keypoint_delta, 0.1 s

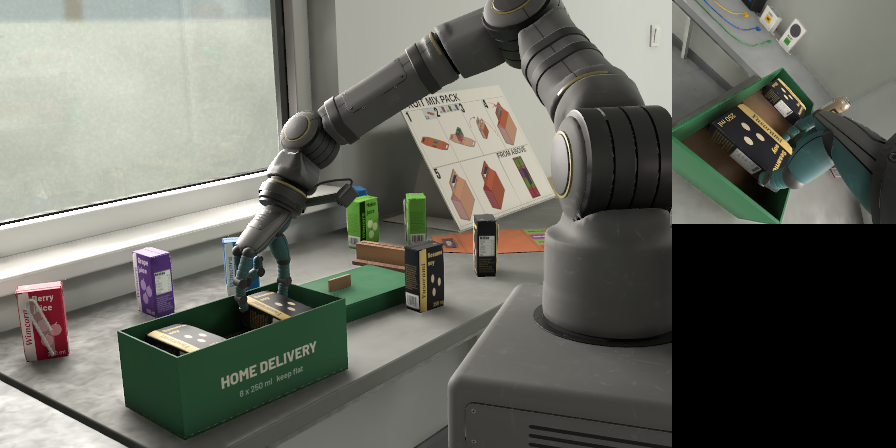R -108 316 971, 0 100 0, -73 0 -69, 33, tips 14 8 105, 13 70 105, 5 37 53. Base. Camera 408, -1 23 97, 100 4 0

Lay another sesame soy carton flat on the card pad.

R500502500488500491510501512t502522497i502479497m500500500 B500500500
